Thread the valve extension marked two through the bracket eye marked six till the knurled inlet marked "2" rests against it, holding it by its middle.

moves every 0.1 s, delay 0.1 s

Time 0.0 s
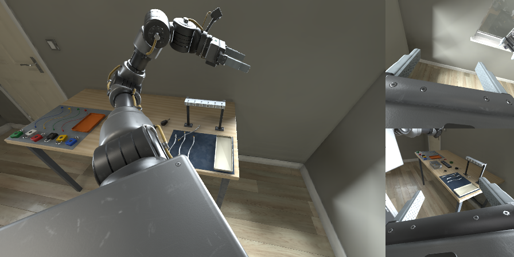C541 R604572267429516568562470572110e626575160 L545539373593532484484498401110e438561376

hold
L497509502500499501500
L492523505500498502492
L487538509499497503500e501535495
L484548511499497504488e493536490
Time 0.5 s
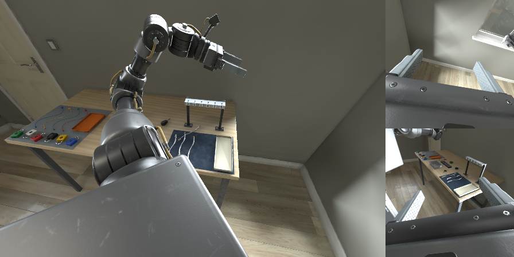C541 R604572267429516568562470572110e626575161 L542547375593534486487497401102e439570375

L482552512499497505500e484532485
L481553512499497505489e477528481
L481552512499496505500e474522479
L481553512499496505488e472516478
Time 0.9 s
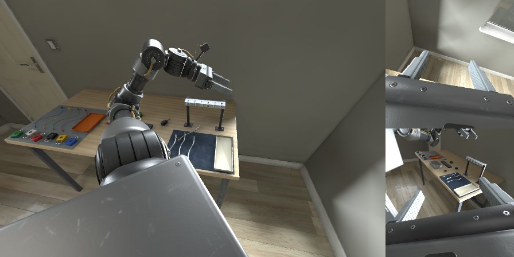C541 R604572267429516568562470572110e626575160 L536566380591539489491495401079e434580370

L482552513500496505500e474514478
L482553513500497505487e481517480
L482553514499497504500e487520481
L482554514499496504486
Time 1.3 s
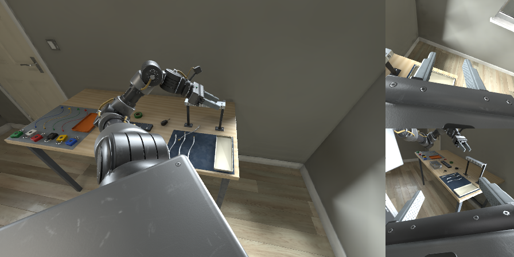C541 R604572267429516568562470572110e626575160 L528587385589545493496494400054e424587361

L482553514499496505500
L482552515499496505489
L483552516499496505500
L483552516499496505500
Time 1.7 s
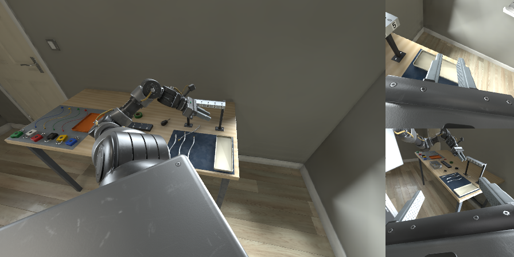C541 R604572267429516568562470572110e626576160 L521609391587550497502492400029e420595354

L483552518499496506500
L483551519499495506500
L483551520499495507500
L483551522499494507500
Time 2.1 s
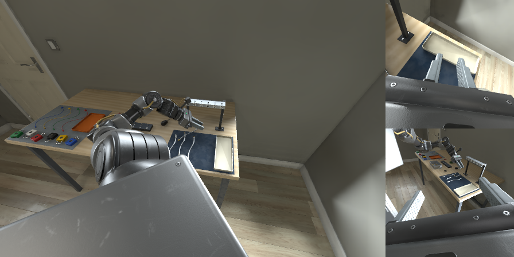C541 R604572267429516568562470572110e626576160 L514631399582557501508491401029e419598350

L483550525499493508500
L484549528499492510500
L485544530498491511500
L487539530498490512500
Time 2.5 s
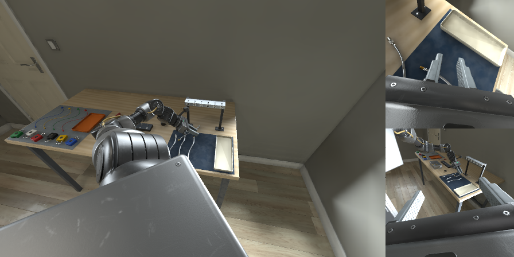C541 R604572267429516568562470572110e626576160 L508651409575566507518490402029e421599352

L490531529498490513500e520499516
L492524528498489514500e521497517
L494517526498489514500
L495512523498489513500
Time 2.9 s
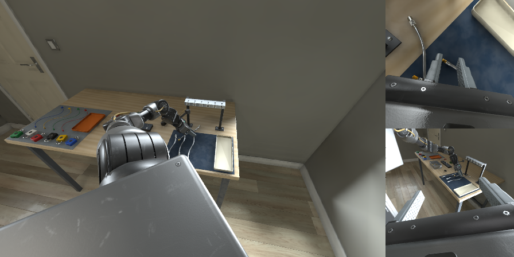C541 R604572267429516568562470572110e626575160 L503664422558580515536492407029e431597361

L497508521498490513500
L497505518498490513500
L498503516498491511500
L498502512498492509500
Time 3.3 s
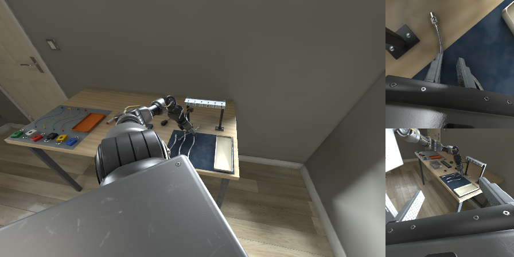C541 R604572267429516568562470572110e626575160 L502667429543588520548496412029e438594366

L499501509499494508500
L499500506499495506500
L500500503499497504500
hold
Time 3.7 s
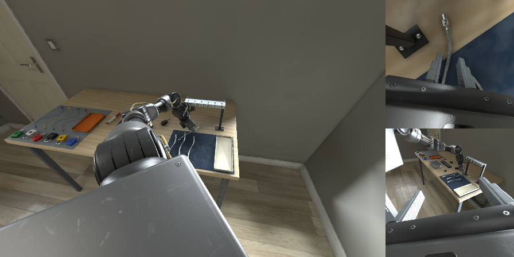C541 R604572267429516568562470572110e626575160 L502667433532592521555500417029e445593370

L500500500
hold
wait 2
L500501501500499500500
L500502502
